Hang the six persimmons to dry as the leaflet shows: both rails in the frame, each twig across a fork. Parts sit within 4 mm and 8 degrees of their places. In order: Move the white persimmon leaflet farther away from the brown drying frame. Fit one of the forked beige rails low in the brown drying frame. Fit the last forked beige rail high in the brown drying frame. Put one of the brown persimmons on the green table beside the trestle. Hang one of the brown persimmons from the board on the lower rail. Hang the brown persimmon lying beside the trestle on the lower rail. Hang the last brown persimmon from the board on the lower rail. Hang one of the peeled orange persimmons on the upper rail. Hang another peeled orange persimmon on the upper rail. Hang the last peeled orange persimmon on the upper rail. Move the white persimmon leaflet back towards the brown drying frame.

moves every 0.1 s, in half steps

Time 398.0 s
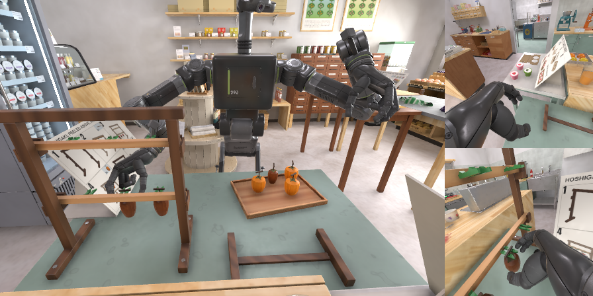C525 R434587366516568428403498477051t515514625i524580625m506580626r490541562l479540557e407555470 L591536381462586467434500575051t515486625i524420625m506420626r490460566l479461559e638547454

R511458562495494501500r500500502l500500502
R540476563490486506500r500500502
R568494562484478507500
R588510560482474508500r500499501l500500501e494516527
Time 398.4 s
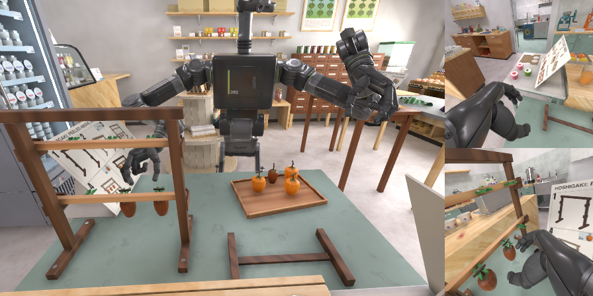C525 R443583378522562425406492466051t515514625i523580625m506580626r490541565l478540558e402554477 L591536381462586467434500575051t515486625i524420625m506420626r490460566l479461559e638547454

R593514559480472507500r500499501e500520521
R594514557479472509500e506526517
R596516558481472510500e512532516
R594514557483472509500r500500501e515532511
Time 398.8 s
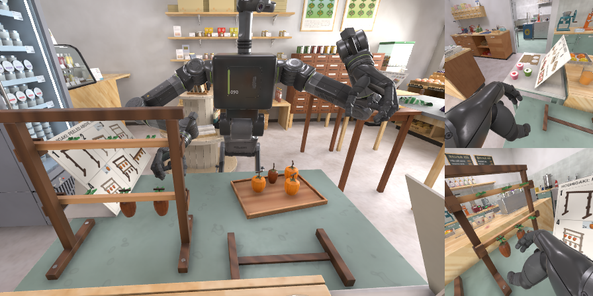C525 R462586389533554422415481451051t515514625i523580625m506580626r490540565l478540559e403559481 L591536381462586467434500575051t515486625i524420625m506420626r490460566l479461559e638547454

R594514557486472508500e517532507
R594514557489472507500e519532504
R593512554491472508500e521530500
R592514556493472508500e525532496
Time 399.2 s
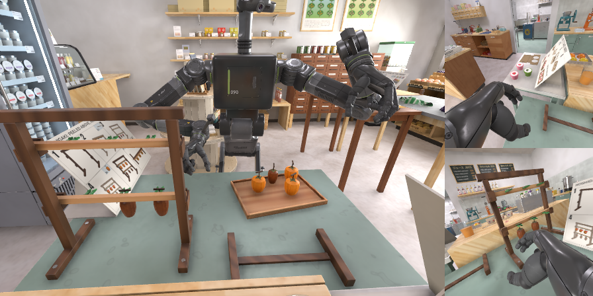C525 R482589401544550426427472438051t515514625i523580625m506580626r490540566l478540559e406565482 L591536381462586467434500575051t515486625i524420625m506420626r490460566l479461559e638547454

R593512554498474508500e527532493
R595514555500474507500e532532489
R592512553502474508500e534528485
R593512554506474510500e538528483
